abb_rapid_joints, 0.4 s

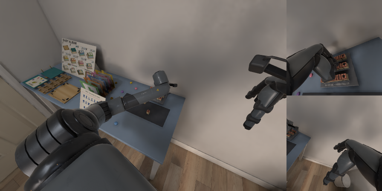R joints 94 67 -55 120 -99 94 -107, 441 -53 382, 0 0 -100, 100 0 0, 96, tips 17 -13 122, 29 106 123, 6 107 125, -18 107 121. L joints 23 41 -26 93 15 -78 62, 635 338 62, -1 0 -100, -85 -53 1, 0, tips 23 -44 81, 23 -47 124, 6 -44 75, -13 -40 67. Torso joints 665. Camera 112 53 621, 53 45 -72, 65 -76 0
T_ROB_R: MoveAbsJ [93.8,67.2,-55.3,120.2,-99.0,94.3,-107.0], vmax, fine, tool0;
T_ROB_R: g_MoveTo 96.0;
T_ROB_R: Set_thumb [16.8,-12.7,121.9];
T_ROB_R: Set_index [29.1,106.0,123.5];
T_ROB_R: Set_middle [5.6,107.0,124.6];
T_ROB_R: Set_ring [-18.0,106.8,121.1];
T_ROB_L: MoveAbsJ [22.6,40.7,-25.7,93.2,14.6,-77.7,61.8], vmax, fine, tool0;
T_ROB_L: g_MoveTo 0.0;
T_ROB_L: Set_thumb [23.4,-43.5,80.8];
T_ROB_L: Set_index [23.5,-47.4,123.9];
T_ROB_L: Set_middle [5.6,-43.6,75.0];
T_ROB_L: Set_ring [-13.1,-40.0,67.2];
Set_torso [664.7];

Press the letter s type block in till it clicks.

T_ROB_R: MoveAbsJ [93.7,67.2,-55.4,120.1,-99.2,94.1,-107.1], vmax, fine, tool0;
T_ROB_L: MoveAbsJ [22.4,40.8,-27.5,91.8,14.2,-75.7,63.1], vmax, fine, tool0;
T_ROB_L: Set_thumb [23.5,-44.2,80.8];
T_ROB_L: Set_index [23.6,-47.8,124.0];
T_ROB_L: Set_middle [5.6,-43.6,74.9];
T_ROB_L: Set_ring [-13.0,-40.0,67.1];
